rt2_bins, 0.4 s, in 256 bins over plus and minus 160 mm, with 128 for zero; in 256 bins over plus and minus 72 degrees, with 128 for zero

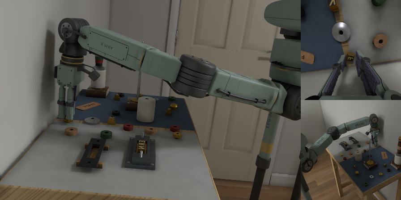R 842 -257 896, 5 -3 -100, 57 82 0, 28. Base. Camera 1009 644 1219, -42 -86 -28, -91 41 9

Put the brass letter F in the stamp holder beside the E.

0 128 128 126 128 128 128 196 128 128 128
